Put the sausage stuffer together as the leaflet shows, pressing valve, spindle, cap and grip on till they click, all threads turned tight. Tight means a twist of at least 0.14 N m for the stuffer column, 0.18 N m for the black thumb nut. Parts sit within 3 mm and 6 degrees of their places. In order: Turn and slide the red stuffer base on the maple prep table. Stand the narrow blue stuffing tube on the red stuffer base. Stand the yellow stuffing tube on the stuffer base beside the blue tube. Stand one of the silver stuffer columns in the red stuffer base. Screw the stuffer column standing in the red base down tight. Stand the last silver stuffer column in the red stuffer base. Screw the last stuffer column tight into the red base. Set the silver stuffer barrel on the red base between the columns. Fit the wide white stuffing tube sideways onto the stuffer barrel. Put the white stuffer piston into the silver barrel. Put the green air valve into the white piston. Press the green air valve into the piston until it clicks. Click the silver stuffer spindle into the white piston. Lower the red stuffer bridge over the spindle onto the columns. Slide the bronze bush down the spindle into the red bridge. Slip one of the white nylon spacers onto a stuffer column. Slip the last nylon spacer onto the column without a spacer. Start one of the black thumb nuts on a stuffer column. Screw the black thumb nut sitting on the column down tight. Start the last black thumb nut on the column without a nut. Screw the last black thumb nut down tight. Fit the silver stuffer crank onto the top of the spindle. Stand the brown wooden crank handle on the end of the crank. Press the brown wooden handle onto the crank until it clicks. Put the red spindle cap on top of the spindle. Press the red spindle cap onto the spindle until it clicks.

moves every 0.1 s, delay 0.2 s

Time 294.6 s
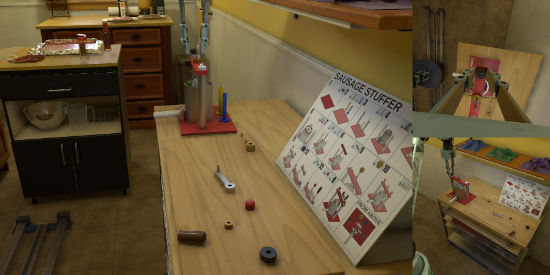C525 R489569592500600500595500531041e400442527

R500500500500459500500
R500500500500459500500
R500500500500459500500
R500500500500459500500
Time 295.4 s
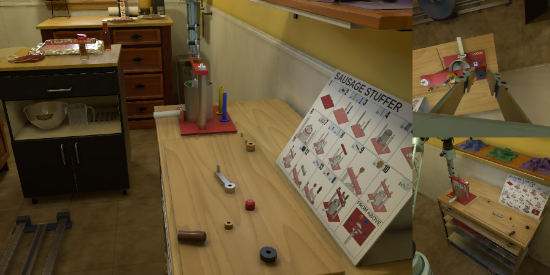C525 R489569592500600499503501600041e400442527

R500500500500459501500
R500500501500459500500
R500500500500459500500
R500500500500459500500
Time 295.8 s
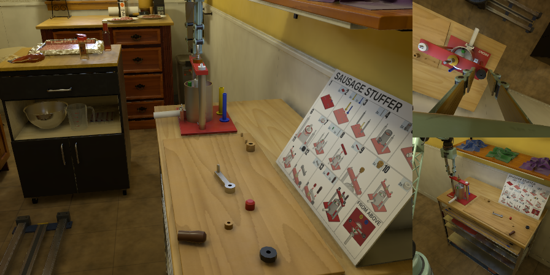C525 R489569592500600500439500579041e400442527

R501500500500459500500
R500500500500459500500
R500500500500459500500
R500500500500459500500
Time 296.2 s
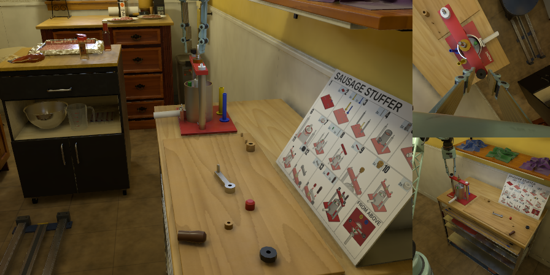C525 R489569592500600500407500537041e400442527

R500500500500459500500
R500500500500459500500
R500500500500459500500
R500500500500460500500
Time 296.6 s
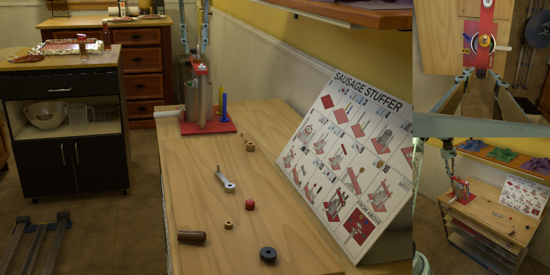C525 R489569592500600500403500476041e400442527

R500500500500465500500
R500500500500471500500
R500500500500483500500
hold
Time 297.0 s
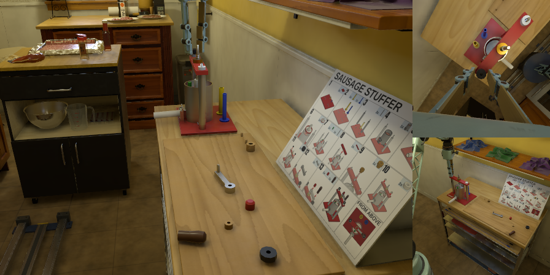C525 R489569592500600500430500429041e400442527

hold
R500500500500500500460
hold
hold
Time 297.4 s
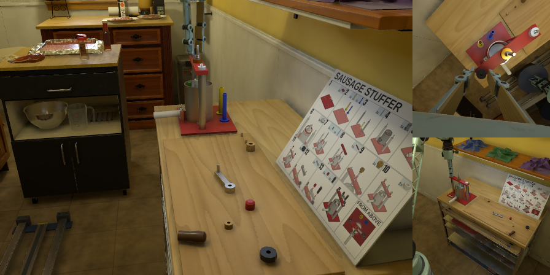C525 R489569592500600500437500422041e400442527

hold
hold
hold
hold
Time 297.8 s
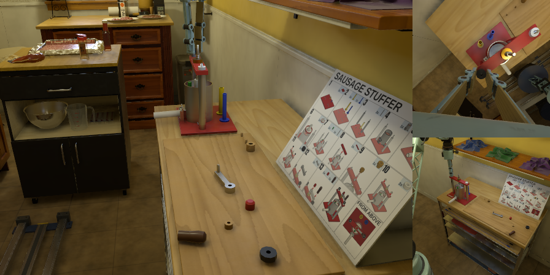C525 R489569592500600500438500422029e400442527

hold
R500500500500513500500
R500500500500526500500
R500500500500535500500
R500500500500539500500
R500500500500541500500
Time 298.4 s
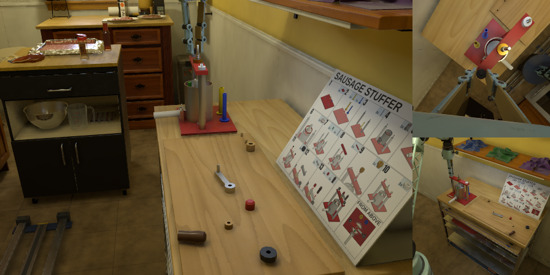C525 R489569592500600500416500446029e400442527

R500500500500542500500
R500500500500542500500
R500500500500542500500
R500500500500542500500
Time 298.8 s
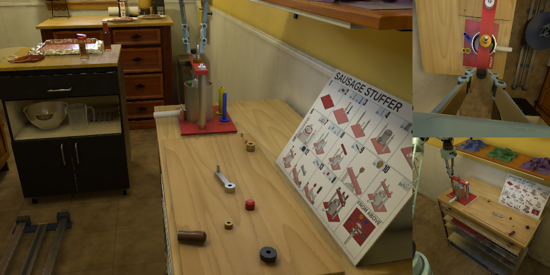C525 R489569592500600500400500505029e400442527

R500500500500542500500
R500500500500542500500
R500500500500542500500
R499500500500542500500
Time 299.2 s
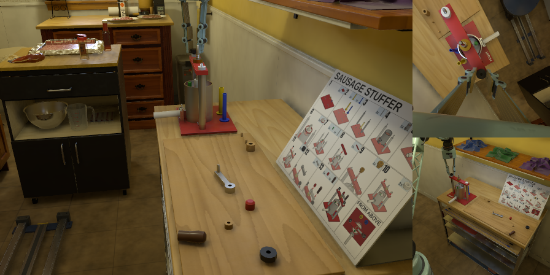C525 R489569592500600500427500568029e401442527

R499500500500542500500
R500500500500542500500
R500500500500542500500
R499500500500542500500
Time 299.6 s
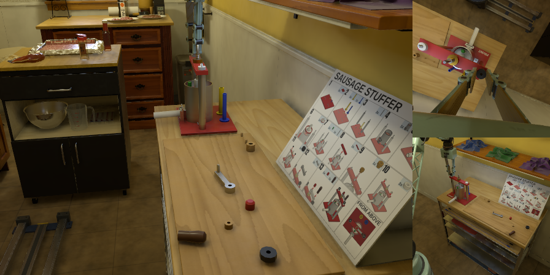C525 R489569592500600500480500598029e401442527

R499500500500543500500
R500500500500544500500
R501499500500544500500
R501499500500544500500
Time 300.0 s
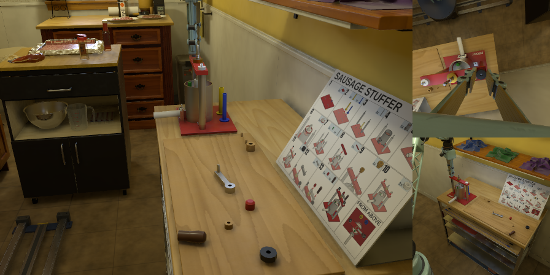C525 R489570592500600499540501591031e400442527

R500499500500544500500
R499498500500543499500
R500498500500543499500
R500498500500544500500
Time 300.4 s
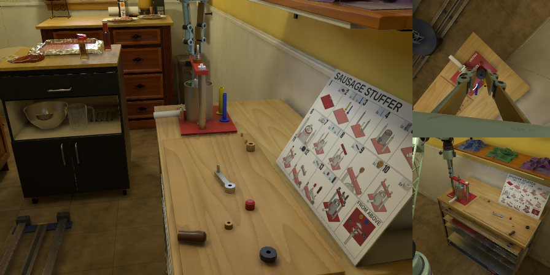C525 R489570592500600499582500557031e400442527

R500499499500544500500
R500499499500544500500
R499499500500543500500
R500499500500538500500
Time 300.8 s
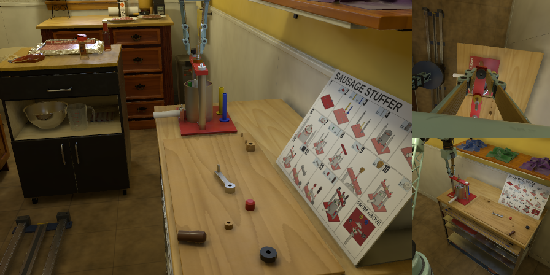C525 R489570592500600499600500497029e401442527

R500499500500531499500
R500499500500519500500
hold
R500499500500502500500
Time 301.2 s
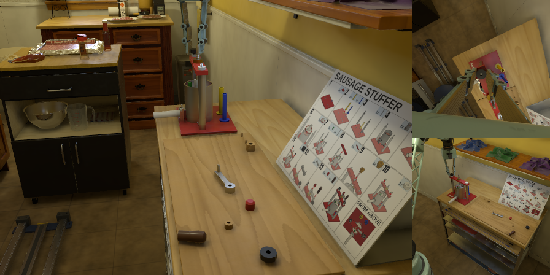C525 R489570592500600499590500456031e401442527

hold
hold
R500499500500501500510
hold
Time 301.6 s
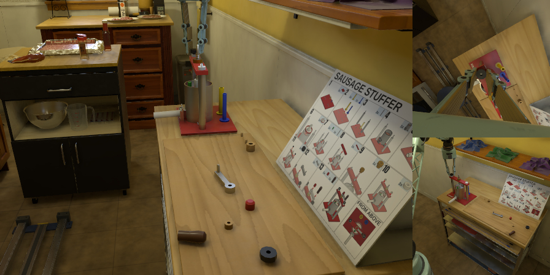C525 R489570592500600499589500455030e401442527

hold
hold
R500500500
hold
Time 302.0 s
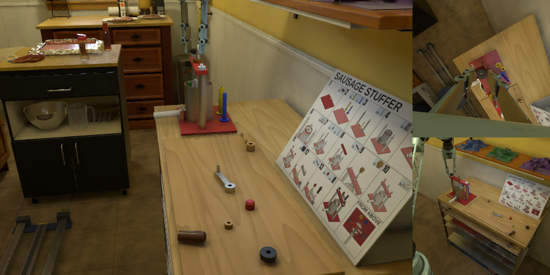C525 R489569592500600499589500454041e401442527

hold
R500500500500500500503
hold
R500496500
R500487500
R501477496500498500500
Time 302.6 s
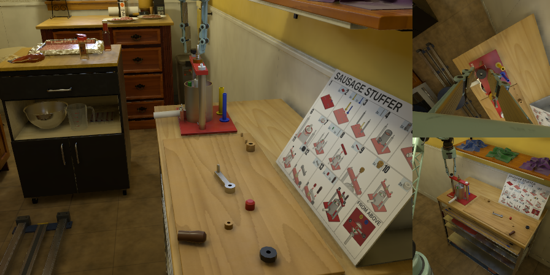C525 R489569592500600499589500454044e400442527

R502468489500496500500
R505469476500492500509
R507478460500489500500
R510488450500486500500
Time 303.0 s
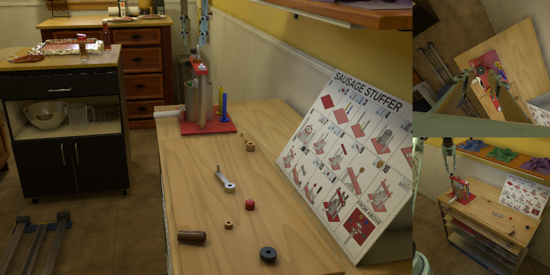C525 R490559589500600500591500458044e398437522

R511495445500485501500
R512499445499483501500
R512502444499482501500
R511503444499481500500
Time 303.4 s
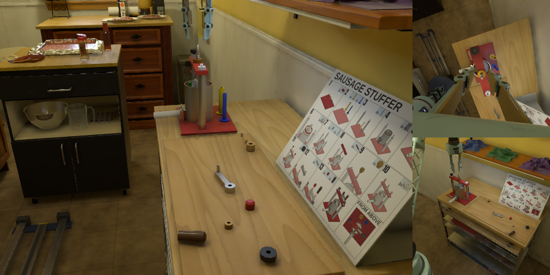C525 R493554568500600501597500478044e397431509

R511504444499480500500
R511504445498478500500
R512504445498477500500
R511504444498477500500
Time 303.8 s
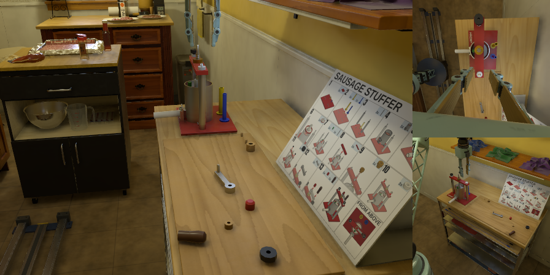C525 R499556541500600501599500511053e398427497

R512505444499477500500
R511506445499476500500
R511507445498475500500
R511508445498474499500
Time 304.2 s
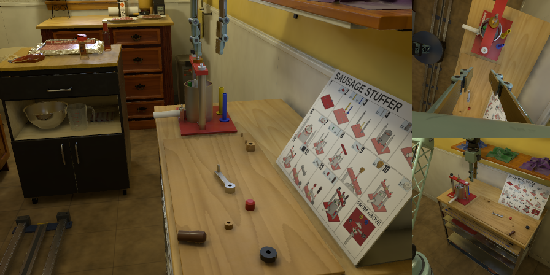C525 R502557520500600501591500541053e400425485

R512510445499474499500
R511511445499474500500
R511513446498474500500
R511515447498473499500
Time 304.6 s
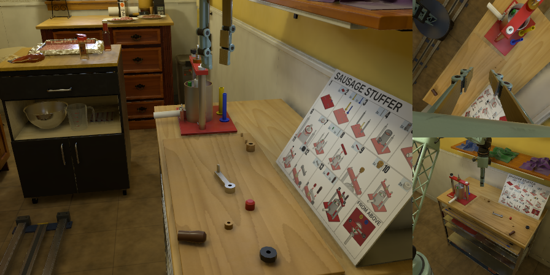C525 R507562493500600501565499576053e403426474

R510516447498473499500
R511518447499474500500
R511518448499474500500
R511519448499474499500
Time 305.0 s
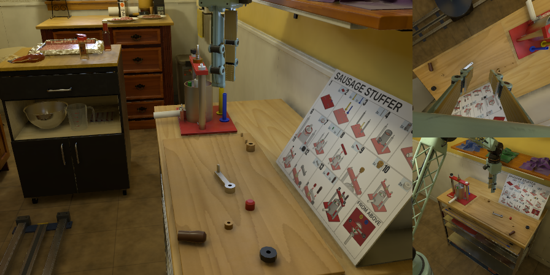C525 R511568473500600501535499594053e408429464

R510521449498475499500
R511523449498475499500
R510523449498475499500
R510523449499476499500
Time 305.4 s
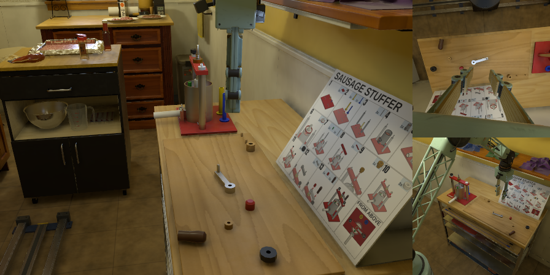C525 R515576451499600501498499600053e414434452

R511522449499477499500
R511523449499478499500
R510523449498479499500
R510523449498480499500
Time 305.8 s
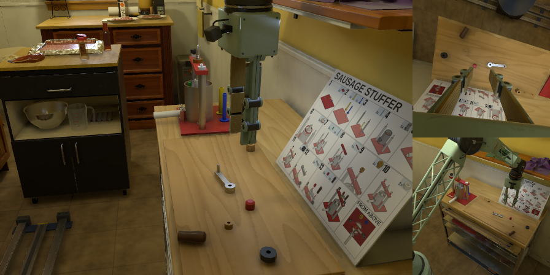C525 R519586429499600501463498593053e420441440

R511524450499481499500
R511526451499482499500
R510528452499483499500
R509530456498485498500
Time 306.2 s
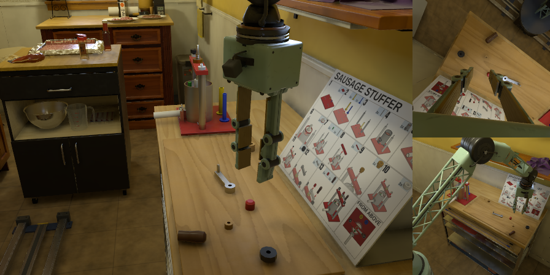C525 R523596407499600501437498578053e427451428

R508533460498487498500
R506532471498490499500
R505526483499493499500
R502519494
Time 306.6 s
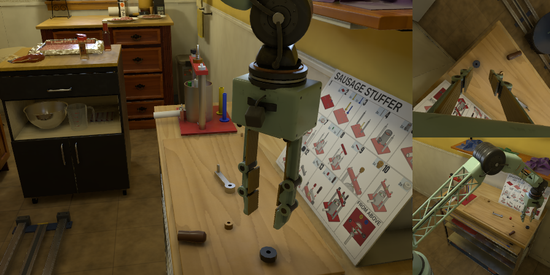C525 R526610388499600501421498561053e433462417

R500511499
R501506501498500499500
hold
hold
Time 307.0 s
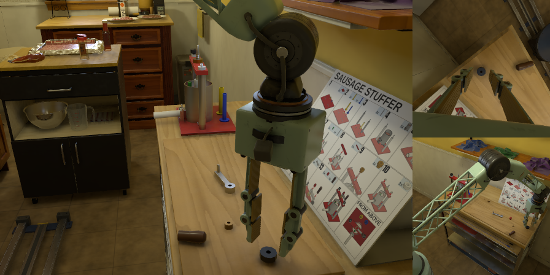C525 R527616386499600500419499559053e435465416

hold
R499504501
R499509501
R500514501
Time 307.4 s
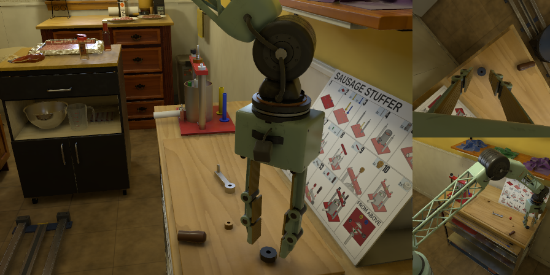C525 R527617386500600500419500559053e435465416

R500516501
R500514500
R500510500501500499460
R500504500501500499460
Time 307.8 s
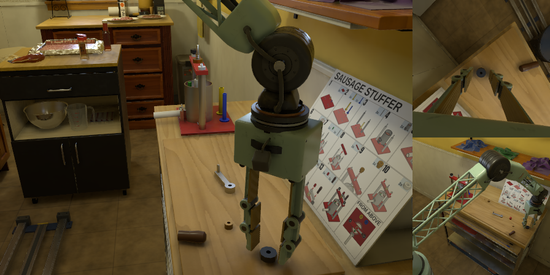C525 R527623387500600500419500559053e437468416

R500501500500500500460
hold
R500500500500500500460
R500500500500500500470
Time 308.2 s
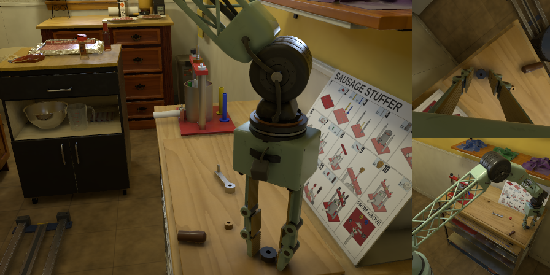C525 R527624387500600500419500559035e437468416

R500499500
R500492502500499500500
R499482505500497500500
R496471516500493500500
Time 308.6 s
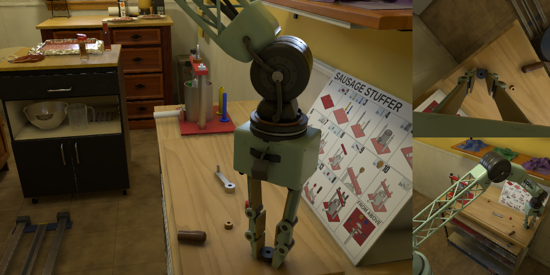C525 R527624387500600500419500559029e437467416

R493467528500489500500
R491466539500486501500
R490470546500484501500
R490475549500482502500
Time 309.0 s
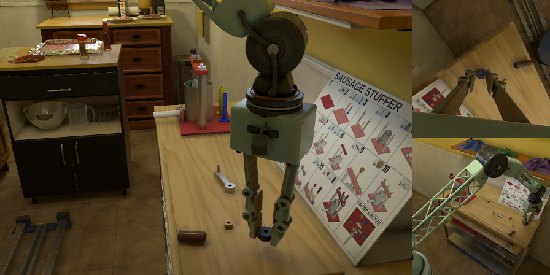C525 R525610398502600500411501546029e431456423

R489477551501481502500
R489480552501479502500
R489481551501478501500
R488481552501477501500
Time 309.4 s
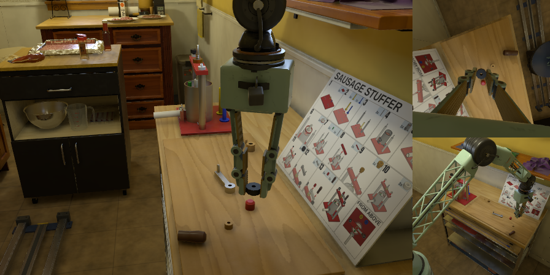C525 R521601416501600499403501523029e425446437

R488480552501476501500
R489480552501474501500
R489480552501474502500
R489481552502474502500
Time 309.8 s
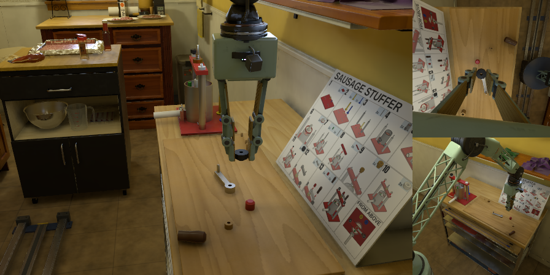C525 R516592439501600499401501488029e419438449

R489481552502473501500
R489481552501473501500
R489480552501473501500
R489481552501474501500
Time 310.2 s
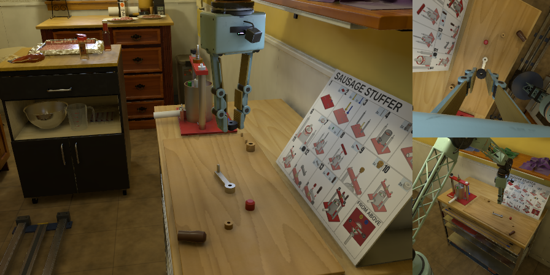C525 R512584461501600499413500451029e413433461

R489481552502474501500
R489480553501474501500
R490481552501475501500
R490481552501475501500
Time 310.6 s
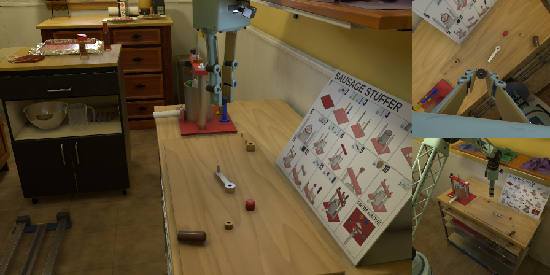C525 R507576483501600499438500421029e407428472

R489481551502476501500
R489481552502478501500
R489481552501479501500
R489483552501480501500
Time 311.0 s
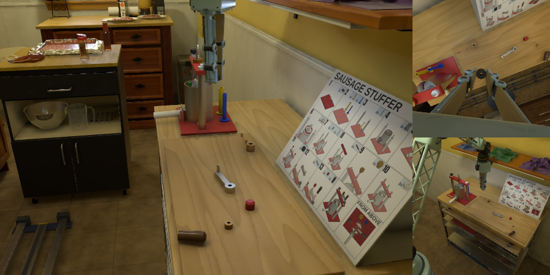C525 R503568505500600499471499404029e401426482

R488485553501481501500
R489488553502483500500
R489494551502485500500
R492503539501489501500
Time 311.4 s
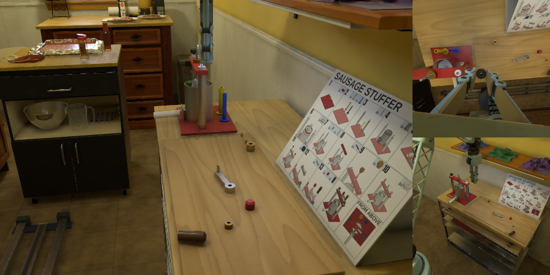C525 R498560528500600499500499400029e398426493

R495512526501493501500
R498515513502496501500
R499511504502498500500
R500507500
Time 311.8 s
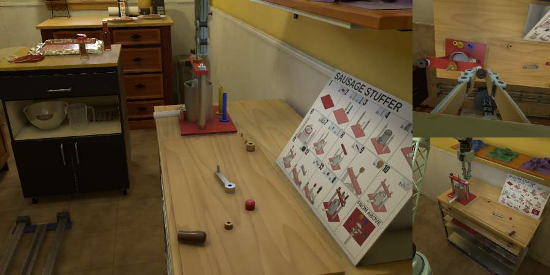C525 R495563543499600499515499401029e399429500

R500506500
hold
hold
hold
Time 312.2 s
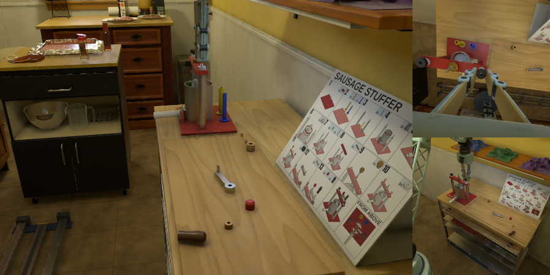C525 R495566543499600500516500401029e399429500

R500501500
R500502500500500499500
R500503500
R500503500
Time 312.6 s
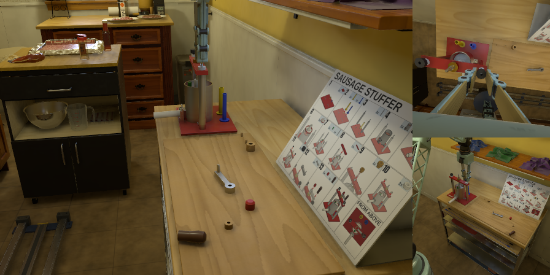C525 R495566543500600500516500401029e399429500

R500504500
R500504500
R500503500
R500503500
